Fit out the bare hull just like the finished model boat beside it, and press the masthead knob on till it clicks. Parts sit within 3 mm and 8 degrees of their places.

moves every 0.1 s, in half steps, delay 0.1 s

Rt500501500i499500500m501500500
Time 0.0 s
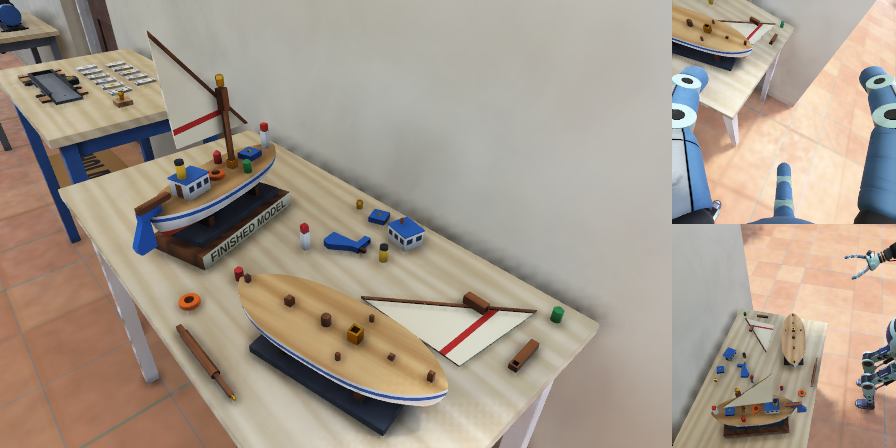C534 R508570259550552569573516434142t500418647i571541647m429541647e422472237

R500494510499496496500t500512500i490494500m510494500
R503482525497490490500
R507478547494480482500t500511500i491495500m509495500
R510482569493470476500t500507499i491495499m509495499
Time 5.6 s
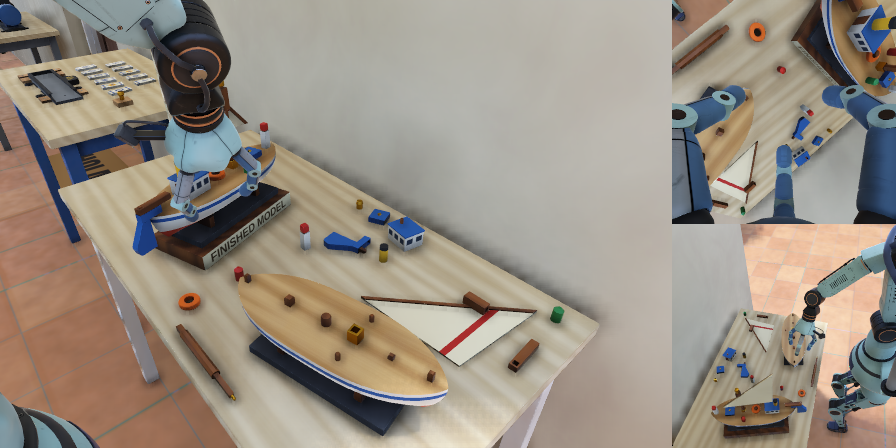C534 R453584398486591538535469588081t500451647i542524646m458524646e421472318

R447548526489448478500
R450556523489450478500
R452564522488448479500
R455574520486448480500
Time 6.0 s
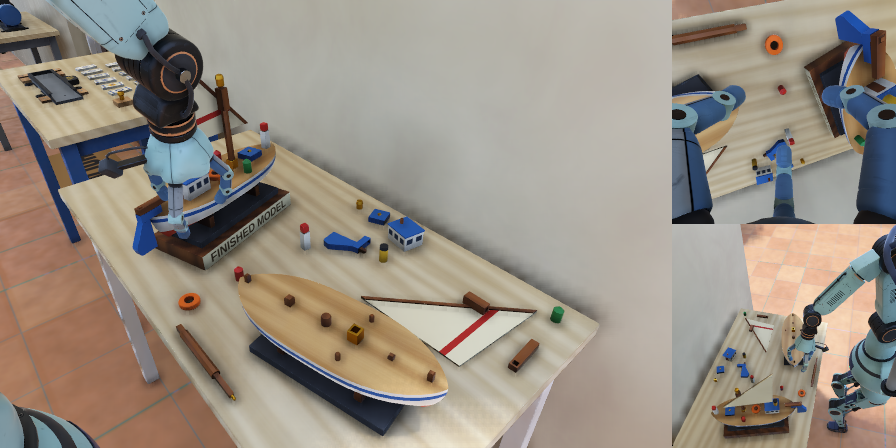C534 R441596403490597524493475597081t500451647i542524646m458524646e425474327

R457586516486448480500
R463596514486450483500
R471602511485452486500
R480604507486460490500
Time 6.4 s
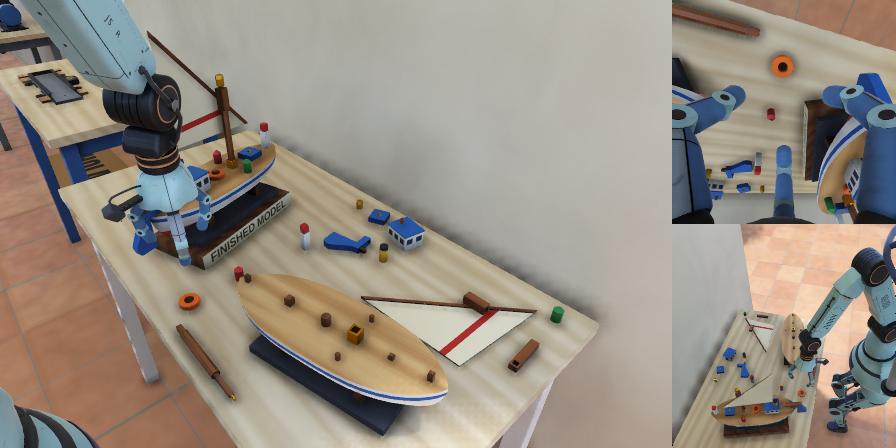C534 R433616406496599510454489588081t500451647i542524646m458524646e427481346

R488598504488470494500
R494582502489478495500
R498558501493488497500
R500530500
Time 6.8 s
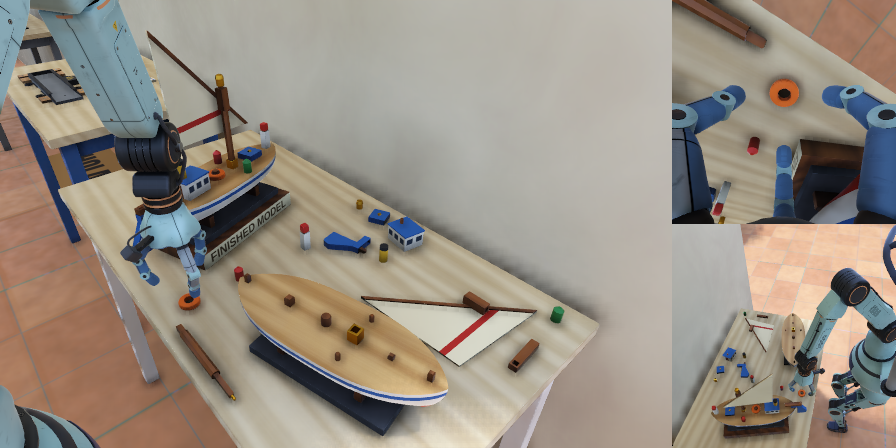C534 R431635407500600500436500577081t500451647i542524646m458524646e429493366

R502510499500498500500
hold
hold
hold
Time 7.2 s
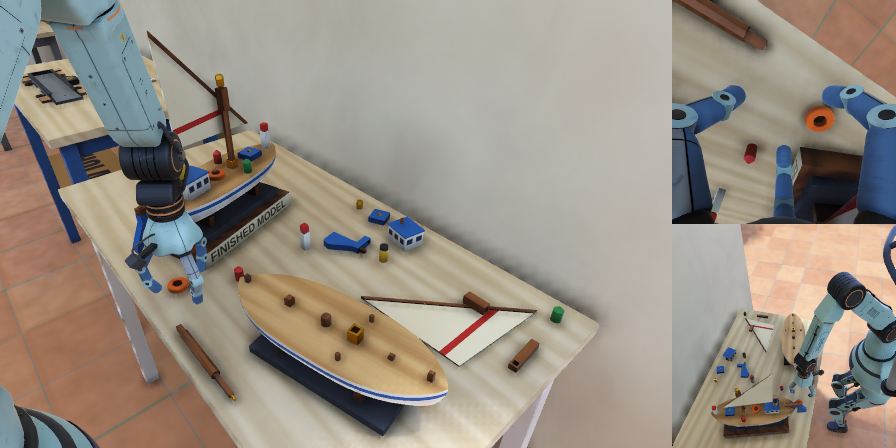C534 R431638407500600500435500576081t500451647i542524646m458524646e429496369

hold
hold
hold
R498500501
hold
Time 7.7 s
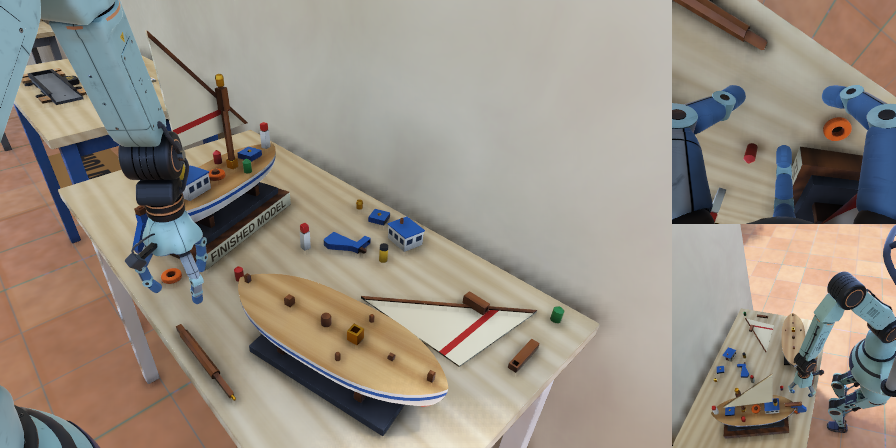C534 R431638407500600500435500576081t500451647i542524646m458524646e429496369

hold
hold
R481492501502488499500t500488500i510506500m490506500
R461486501502472499500t500476500i521512500m479512500
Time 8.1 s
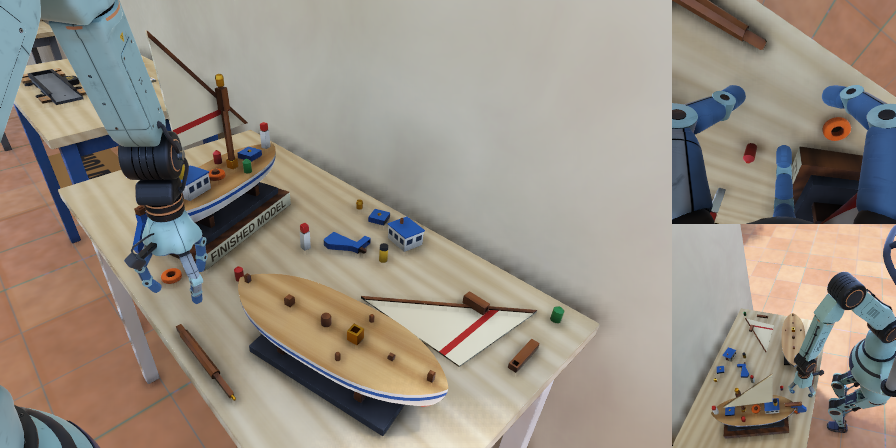C534 R430637407500600500434500575081t500451647i542524646m458524646e429496369

R446496500500460500500
R441512500498454501500
R457528501496462501500
R477534502494476499500
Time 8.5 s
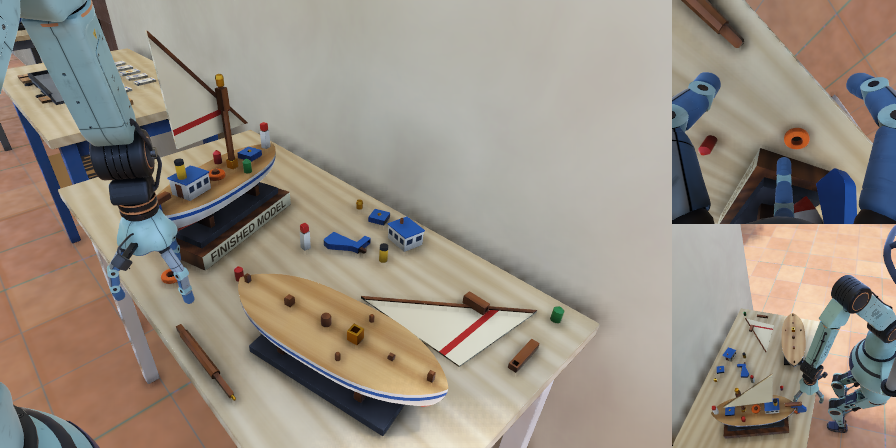C534 R419638407500600500415500553127t500428647i562536647m438536647e423495370

R493522500496488501500
hold
hold
R500500500
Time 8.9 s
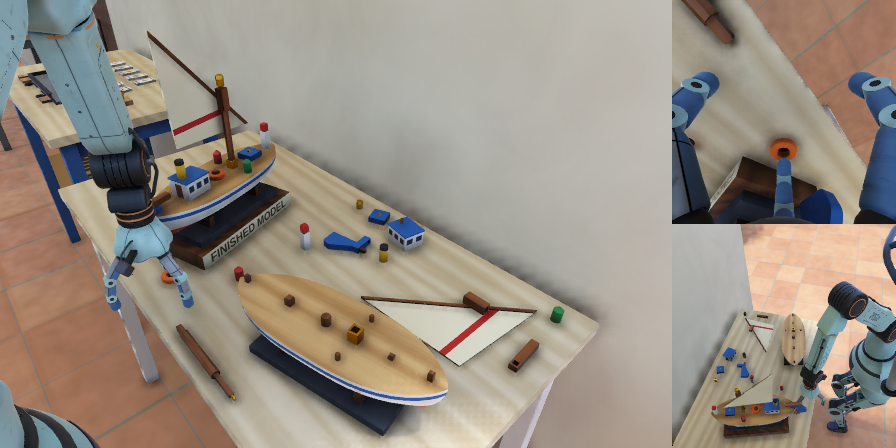C534 R417642407500600497411501546128t500427647i562536646m438536647e422499374

R500502500
R500512503
R500524503
R500524503
R500518503
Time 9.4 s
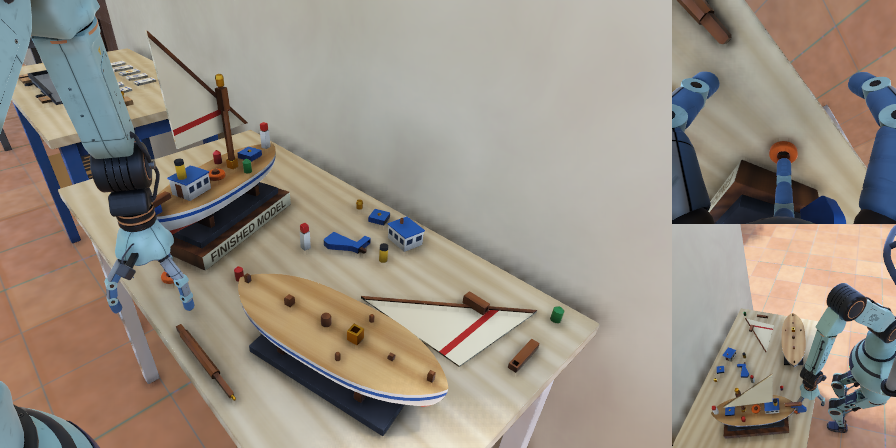C534 R417644407500600497411501546128t500427647i562536646m438536646e422501376

R500510500
R502506499
hold
hold
